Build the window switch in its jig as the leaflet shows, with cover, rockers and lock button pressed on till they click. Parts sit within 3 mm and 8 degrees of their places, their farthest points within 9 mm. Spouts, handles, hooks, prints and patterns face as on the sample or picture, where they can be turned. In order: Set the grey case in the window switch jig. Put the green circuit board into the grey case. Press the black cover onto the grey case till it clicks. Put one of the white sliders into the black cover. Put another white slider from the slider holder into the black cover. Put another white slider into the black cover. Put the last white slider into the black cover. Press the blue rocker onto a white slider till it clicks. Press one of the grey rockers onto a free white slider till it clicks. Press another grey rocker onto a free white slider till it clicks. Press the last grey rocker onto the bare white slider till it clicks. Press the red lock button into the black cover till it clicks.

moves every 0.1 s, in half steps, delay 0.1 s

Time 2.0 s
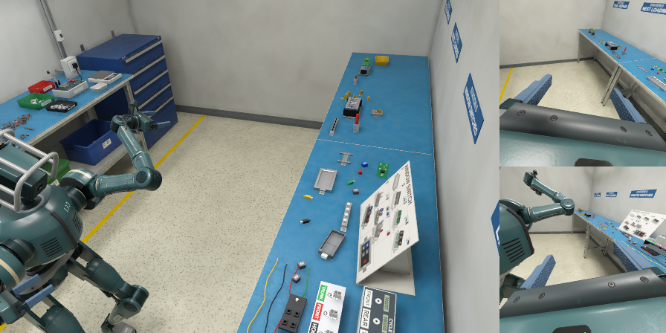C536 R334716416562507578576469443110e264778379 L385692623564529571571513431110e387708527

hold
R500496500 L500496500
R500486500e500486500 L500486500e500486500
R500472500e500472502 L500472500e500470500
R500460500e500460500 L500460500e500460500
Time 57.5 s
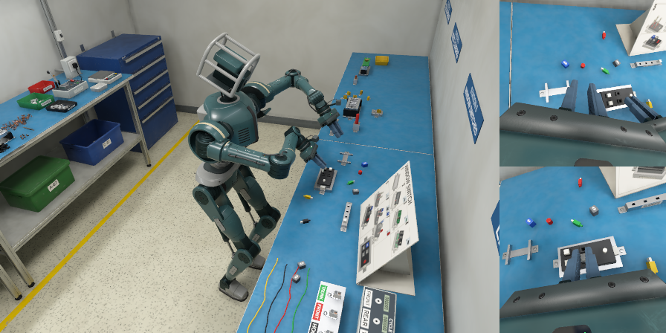C536 R573753593568568473464499407011e515706537 L595732626551573455435499424020e546695723

hold
hold
R504510501
R506518501
R504520501
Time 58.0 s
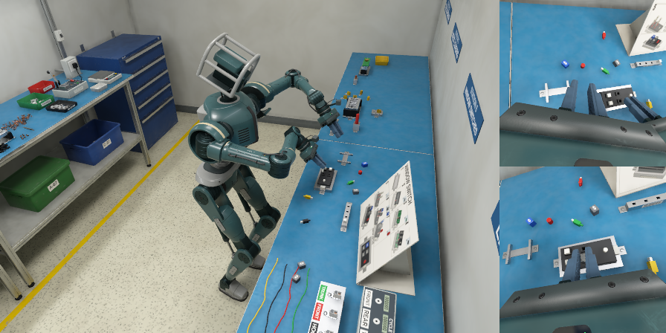C536 R573754593568569473464499407011e515707537 L595732626551573455435499424020e546695723

R502516498
R500520498
R500528500
R500524500
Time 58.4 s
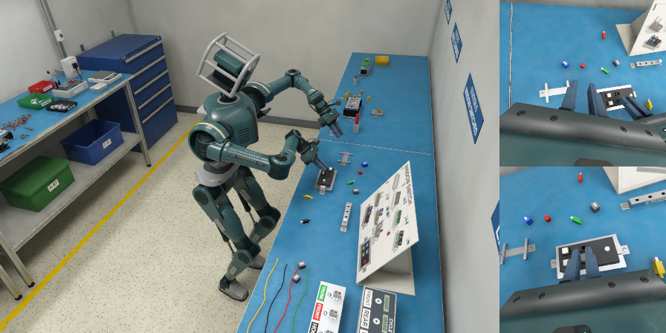C536 R574759593568568473464499407011e515710537 L595732626551573455435499424020e546695723

R500516500
R500508500
hold
hold
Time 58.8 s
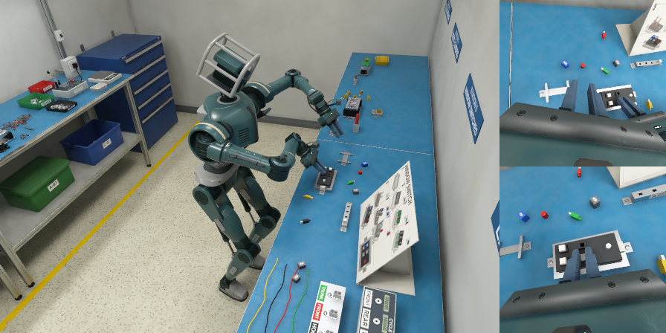C536 R574761593568568473464499407011e515711538 L595732626551573455435499424020e546695723

R500502500500500502510 L525516498500510500517
R500500500500500502509 L549536496500522500500
R500498500500500500500 L564554494500528500500
R500492500 L566562494500530498500
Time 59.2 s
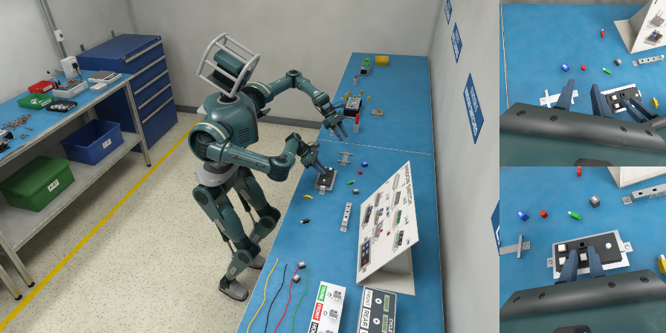C536 R574761593567569473464499407020e515711538 L604739625545574449426499433037e548696722

R500478500 L566566494500532498500e526510476
R501462492 L568568495500534500500e534512465
R503462456 L568570495500534498500
R507472418 L559572495500532498500
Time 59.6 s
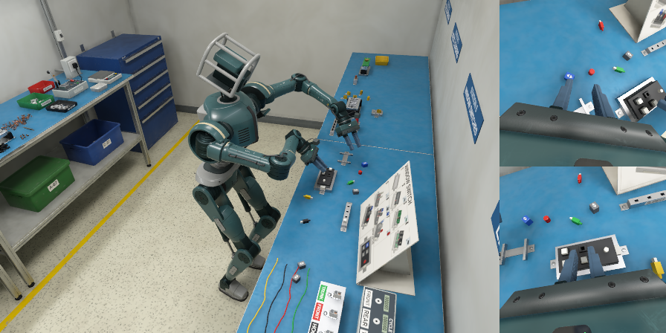C536 R574755590568569473464499407020e514707534 L619754624531573439411499454037e555700714

R510484398 L547562495500526498500
R508494396 L533546497500520498500
R508500396 L516524499500512500500
R508502396
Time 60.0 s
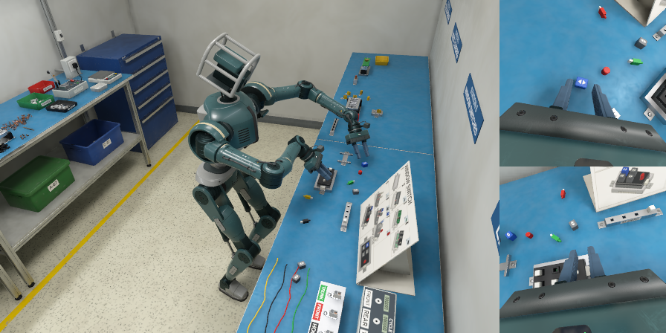C536 R576753567567569473464499407020e504704516 L627764623521573435405499468037e559706707

R506506396e446488435 L502500500
R508508396e445486441 L500500500
R508512398e445494449
R508516398e446498455
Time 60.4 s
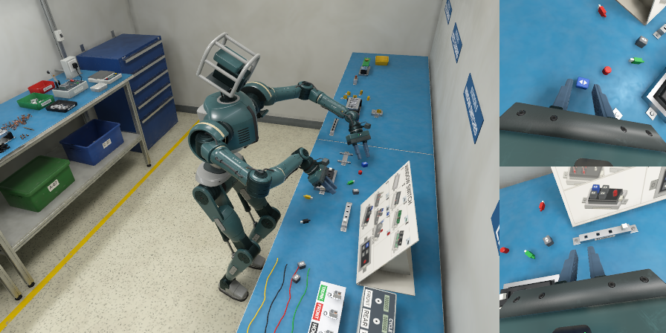C536 R577754544567569473464499407020e492702503 L627764623521573435405499468037e559706706

R508522398e446500459
R508524402e452504468
R507526420e465504478
R507524440
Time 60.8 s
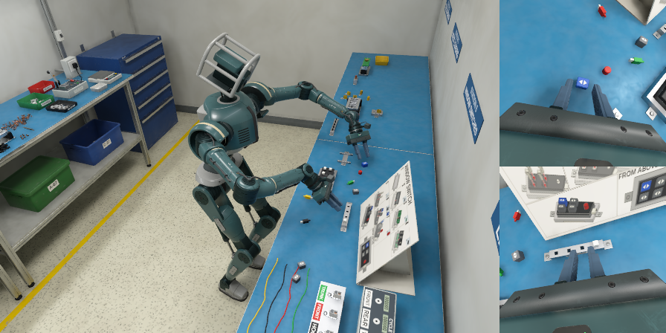C536 R578760523567569473464498407020e482703496 L627764623521573435405499468037e559706706

R518526464
R529526480
R526522492
R514516498
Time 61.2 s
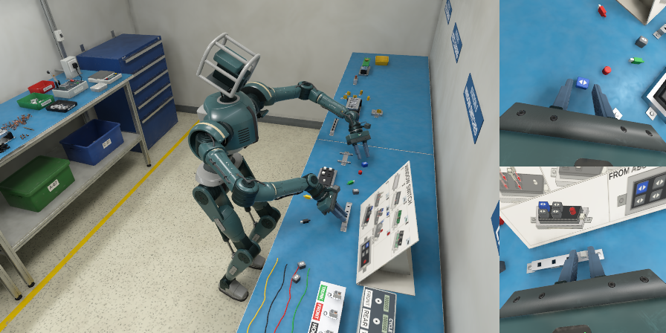C536 R583765517567569473464498407020e483705497 L627764623521573435405499468037e559706706

R504508499
R502502500
hold
hold
R500500500502500500488
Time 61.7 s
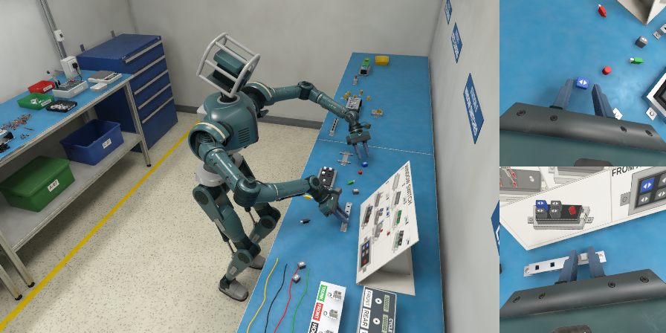C536 R584766517567569473464498407020e484706497 L627764623521573435405499468037e559706706

hold
hold
hold
R500496500
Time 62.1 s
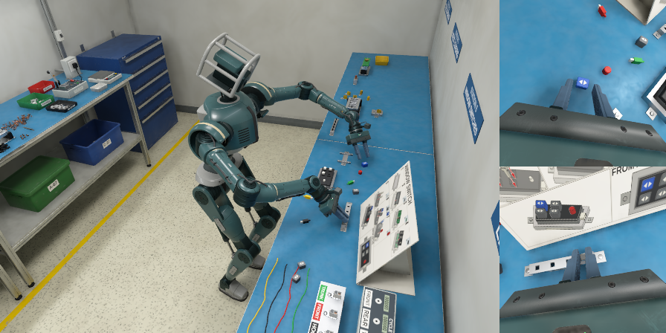C536 R584766517567569473464499407011e484706497 L627764623521573435405499468037e559706706

R500474500500500500497
R499452506500500500497
R496442538500500500497e510466502
R495444572500500500504
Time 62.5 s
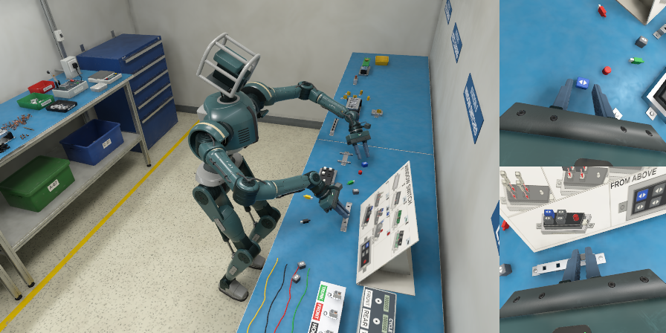C536 R583757520567569474464499407011e484702497 L627764623521573435405499468037e559706706

R493454592
R494468600
R494478602
R492486604e555496549
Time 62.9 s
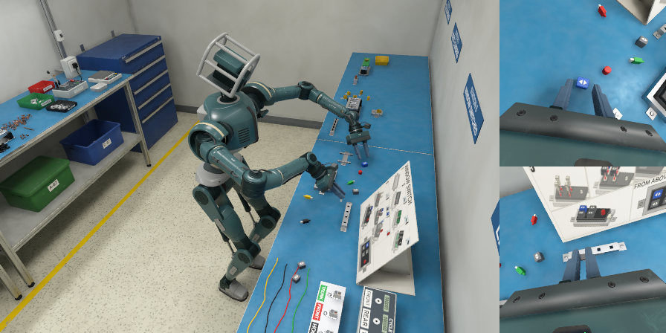C536 R582750542567569473464499407011e494700504 L627764623521573435405499468037e559706706

R491492606e554496553
R493496606
R493500606
R492504604
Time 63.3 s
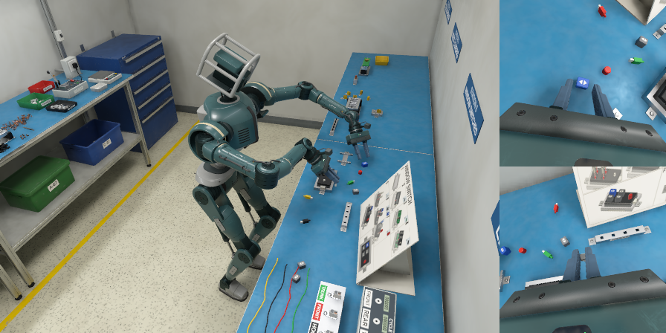C536 R581748566567569473464499407011e506700517 L627764623521573435405499468037e559706706

R492510604
R492514600
R495516584
R496514560
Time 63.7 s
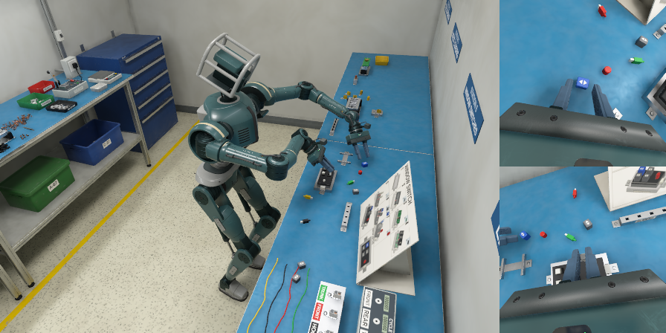C536 R580751587567569473464499407011e514704533 L627764623521573435405499468037e559706706

R497510532
hold
hold
hold
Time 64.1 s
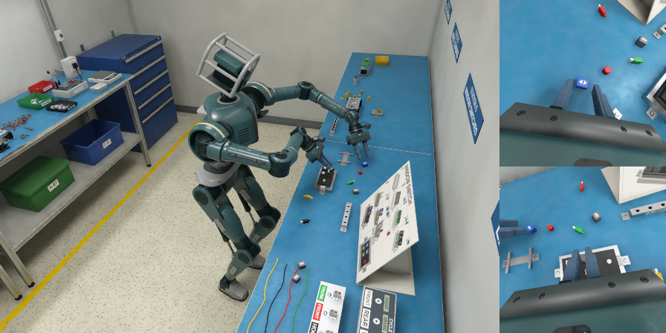C536 R579752591567569473464500407011e515705536 L627764623521573435405499468037e559706706

R502510500 L502510488502504498500
R504520501 L505520479502508498500
R504520499e501502504 L506526477
R502518500 L505522483500502500500
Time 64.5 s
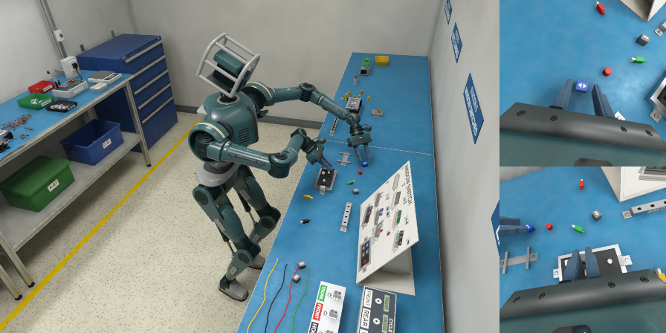C536 R580756591567569473464499407011e515706537 L628768619519574435404500471037e561708703

R500520500 L502516490
R500526500 L503510496
R500524500
R500518500 L500502500
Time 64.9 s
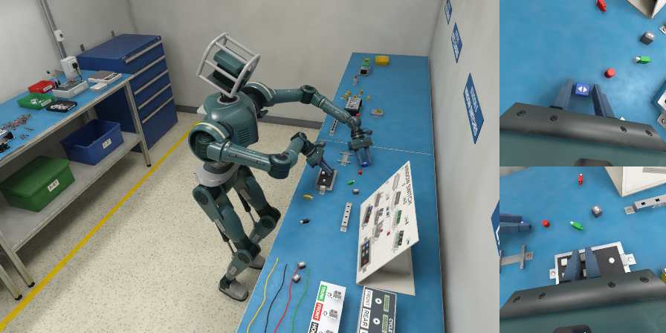C536 R580760591568569473464499407011e515708537 L628770618519574435404500472037e562710701

hold
hold
hold
R500500500500500500510 L500500500500500500477
R500498500500500500509
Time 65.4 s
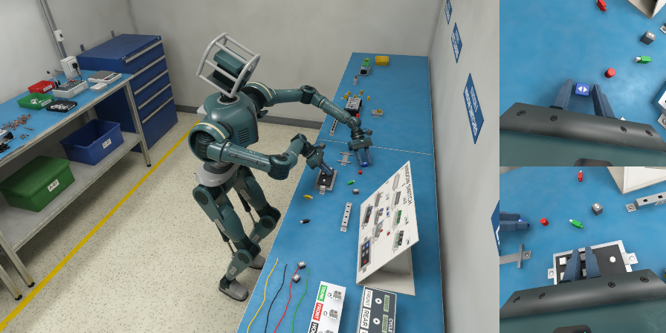C536 R580761591568569474464500407013e515709537 L628771618519574435404500472035e562710701

hold
R500494500
R500476498
R497460491
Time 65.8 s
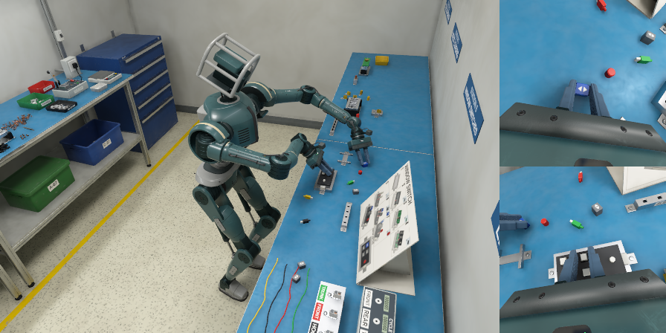C536 R580759591568569474464500407020e515708537 L628771618519574435404500472025e562710701

R482464459500504500500
R468476422500508500500 L500496500
R463482403500510500500 L500474498
R461486401500510500500 L498452498
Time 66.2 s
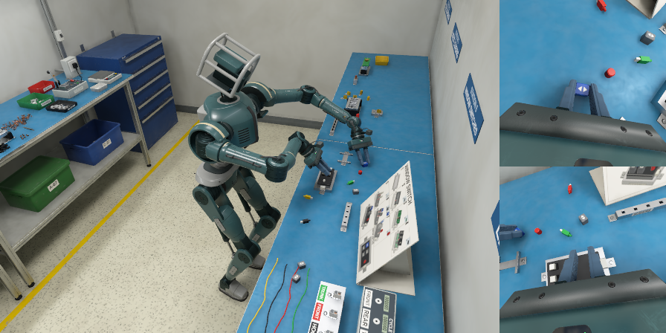C536 R574753577566569470460500409020e510704524 L628768618519574435404500472025e562709701

R459490400500508500500e446482417 L486452496500490500500
R459494400500508502500e443480424 L473464492500480500500
R459498400500510502500e438486429 L468470487500478500500
R459502400500510500500 L466472486500478502500e493470517
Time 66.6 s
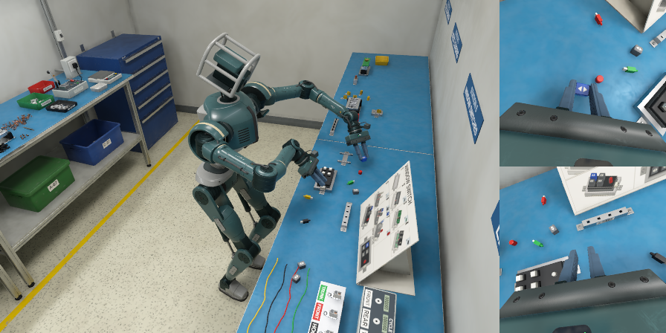C536 R565751555564569466454500411020e497701507 L623759616527574438408500461025e560703706

R461504401500510500500 L462478486500476502500e494474513
R461504401500510502500 L460480484500476502500
R459506400500510502500 L460486484500476502500
R459508400500510500500 L460490485500476500500
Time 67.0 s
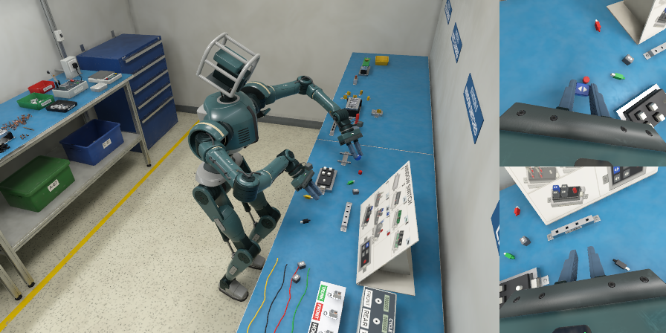C536 R555752533561570462447500415020e479699494 L615755613537574444416500445025e559699709

R459506400498508500500e411492462 L458492483500476500500
R459506402498508500500e410488467 L458494483500476500500
R461506401500510500500e409490473 L458496483500476500500
R461508401500510500500e408494479 L458496485500476502500
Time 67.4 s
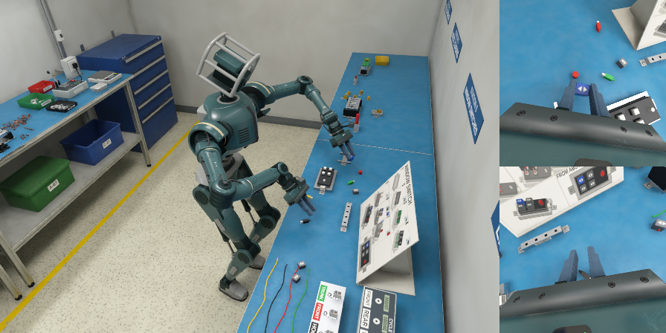C536 R546754511558569458442500419020e459698486 L605753610547574451428500431025e559700708

R459508400500510500500e415496488 L456498485500476502500
R459508400500510500500e416494493 L456500483500476500500
R461512403500508500500 L456500483500476500500
R461516403500508502500 L458500485500476500500
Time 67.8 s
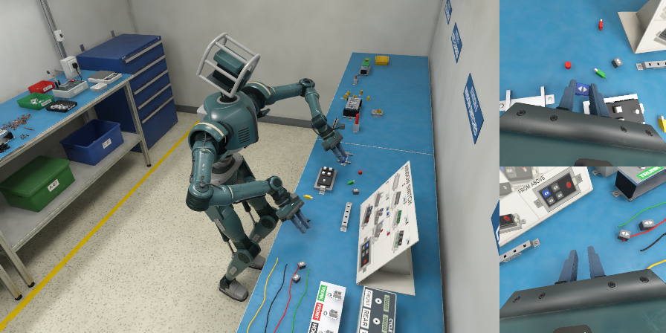C536 R536756489555569454436500423020e440697485 L595753606555574460441500419025e562702703

R461518403500510502500 L456504485500476500500
R461520403500510500500 L458506485500476500500
R461524405500508500500 L462508486500480500500
R460526407500508500500 L465508488500482500500
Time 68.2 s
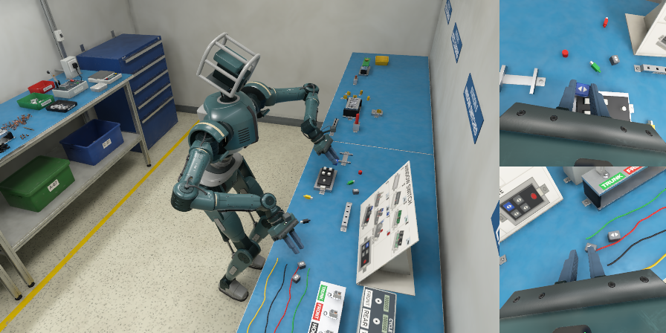C536 R527760467552570451431499427020e429697486 L586754603561574470456500410025e566706693

R468522422500508500500 L471506491500484500500e514506462
R477516444500506500500 L477506492500486502500
R486510471500504500500 L486504496
hold
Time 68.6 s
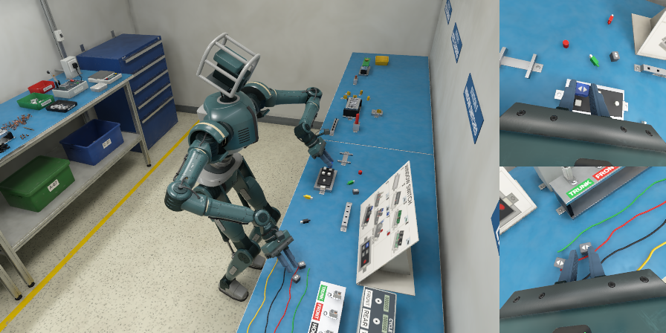C536 R521764455549570449428499430020e425698487 L581755602563574476465499406025e569707687

L500502500
hold
R502500498500500500517
R505504495 L506508501
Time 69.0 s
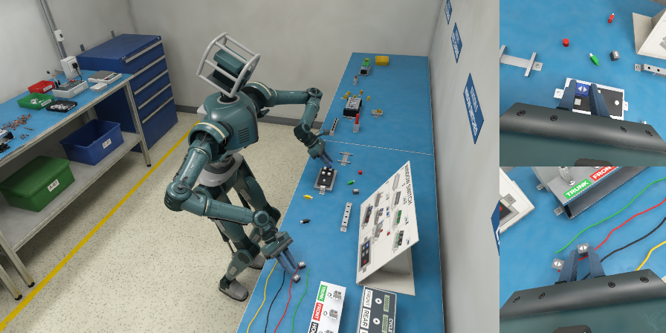C536 R522764455549570448428499431023e425698487 L581755602563574476465499406025e568707687

R509508491 L510516502
R514512488500498500500 L506518501
R514514488e521498495 L502516498
R510518487 L500516498
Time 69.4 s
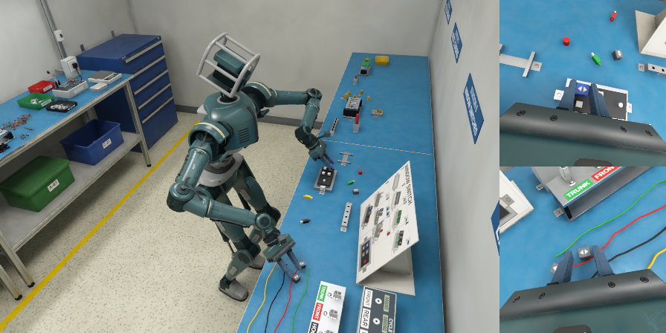C536 R524767452549570449429499430037e428698486 L582759602563574476465499406025e568709687

R512518490 L500518500
R505516495 L500526500
R502510498 L500532500
R502506500 L498534502
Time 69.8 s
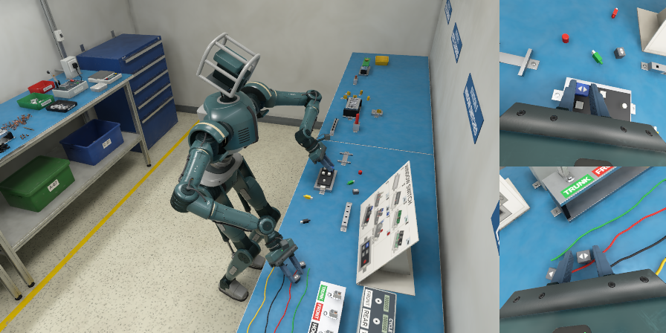C536 R525770451550570449429499430037e431698486 L583762601564573475465499406025e568711687

L500542502
L500542502503500507500
hold
L498524502
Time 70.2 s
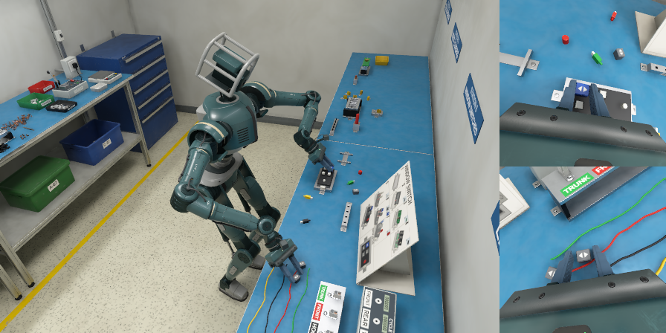C536 R525770451550570449429499430037e431699486 L583762601566571475465499406025e567712687

L498510502
R502500498 L498508502
hold
L498508502
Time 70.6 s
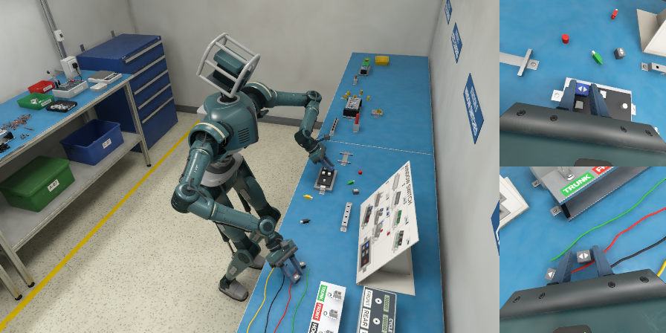C536 R526770451550570449429499430037e431699486 L583762601564573476465499406025e568711687

hold
R500500500500500500477 L498508502501500504510
L498506502502500502506
L500502502
L500496500
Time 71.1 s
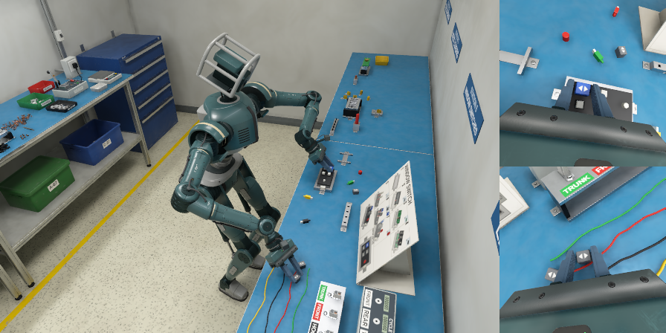C536 R526770451550570449429499430025e431699486 L583763601564573476465499406031e568712687

L500492500
L500476500
R500496500 L506460503e505472507
R500476500 L531456509500508500500
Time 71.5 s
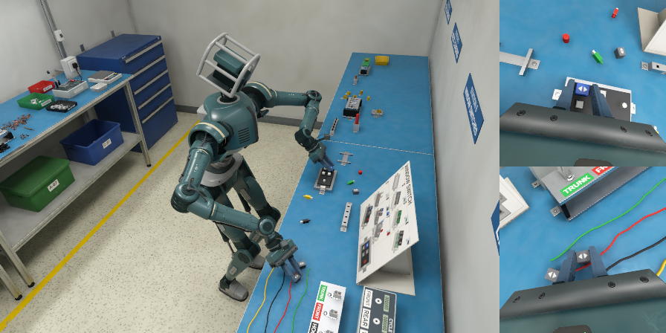C536 R526770451550570449429499430025e431699486 L583759602563574476465499406031e568708687

R503454507 L558462515500516500500
R513450543500496500500 L575472522500520500500
R524456579500494500500 L579484523498520500500
R530460594500492500500 L581492523498520500500
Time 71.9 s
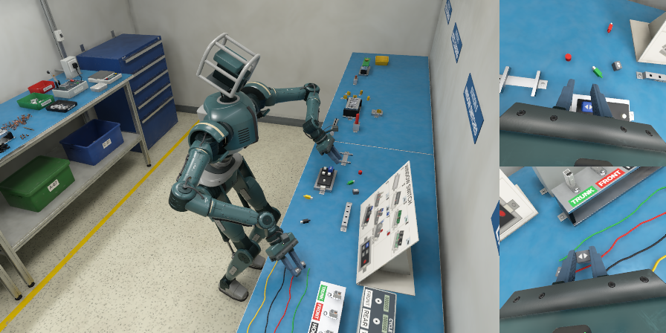C536 R527761457551570450430499429025e429697486 L596752605560574469454500411031e565702699

R531462596500492500500e527488494 L581498523498522498500
R533468598500492500500 L581502523498522498500
R533474600500492500500 L577506522498520498500
R533482600500492500500 L564508518500516498500
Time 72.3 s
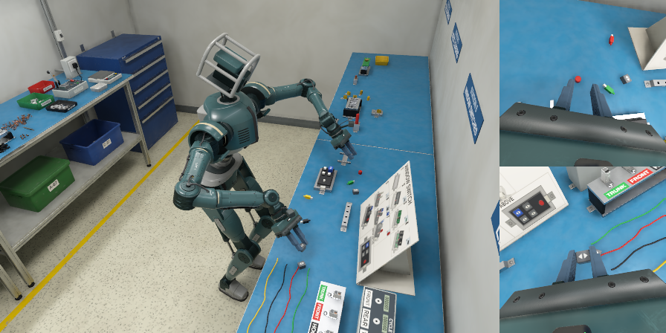C536 R535753478554570452434499425025e437695485 L614751610555573459441499419031e562701704

R533488600500492500500 L546510513500512500500
R532492602500492500500 L525508508
R532494604502490500500e578496506
R532496604502490500500
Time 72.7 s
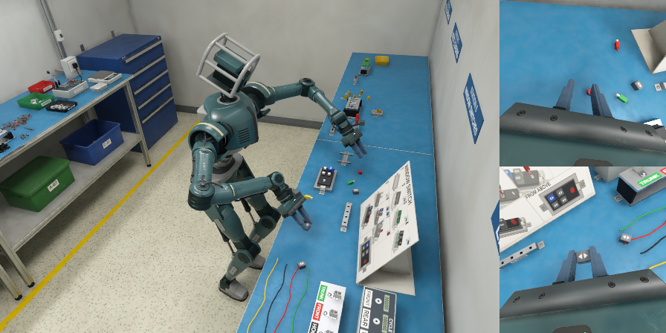C536 R542750501557569456439499421025e452696485 L622753612552573455435498424031e561701704

R532498602500492500500
R532500602500492500500
R532498604500492500500e598504536
R532498604500492500500e597500542
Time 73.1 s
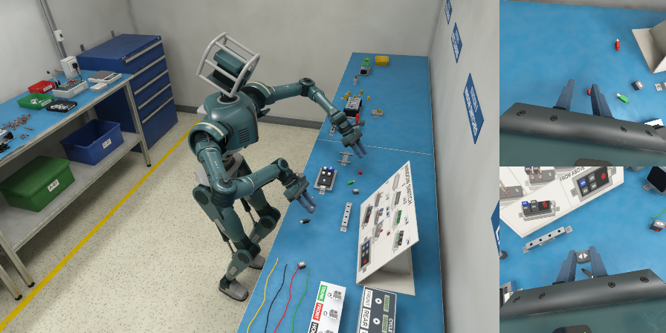C536 R550750524559570460444500417025e473697491 L622753612552573455435499424031e562700704

R532496602500490500500e591504549 Le500496500
R532498602500490500500e586510556
R532498602500492500500e583510562
R532500604500492500500e580508569
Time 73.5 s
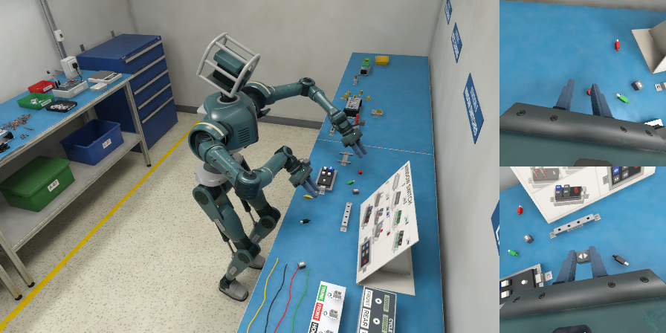C536 R558749547562569463450499413025e493698503 L622753612552572455435499424031e562700704

R532502604500490500500e572510572
R532504602502490500500e563512575
R530506602502492500500e558512580
R530510602500492500500e553510585
